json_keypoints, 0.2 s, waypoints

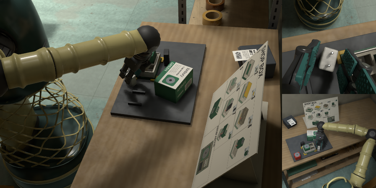R 624 -268 72, -36 30 -88, 63 77 0, 42. Camera 814 -1222 928, -12 70 -71, 99 7 -10
{"arm": {"points": [666.7, -304.0, 177.8, 604.0, -292.1, 71.6, 643.2, -244.3, 71.8]}}

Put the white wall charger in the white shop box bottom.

{"arm": {"points": [666.7, -304.0, 177.8, 611.3, -283.2, 71.6, 635.9, -253.2, 71.8]}}
